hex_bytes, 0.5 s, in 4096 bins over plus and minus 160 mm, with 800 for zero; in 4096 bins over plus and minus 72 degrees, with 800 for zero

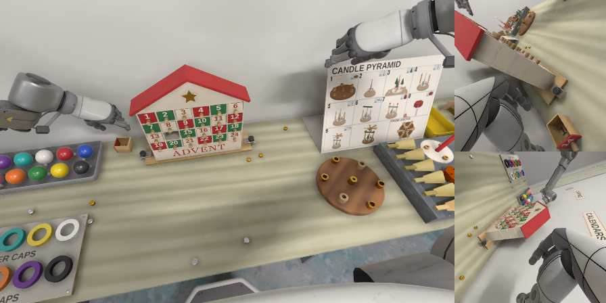R 288 307 506, -8 80 60, -99 -1 -12, 34, tips 13 16 134, 16 85 135, 6 47 80, -11 43 71. L -381 550 509, -3 94 34, -100 -1 -5, 44, tips 12 -10 134, 16 -92 136, 7 -47 80, -11 -43 71. Base. Camera 659, 0 80 60, 100 0 0

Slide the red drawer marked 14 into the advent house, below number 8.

800800800800800800AC58008008008008008008008008008008008008BC80D9D680C8037FC96A8017E3800800800800800800800800800800800800800
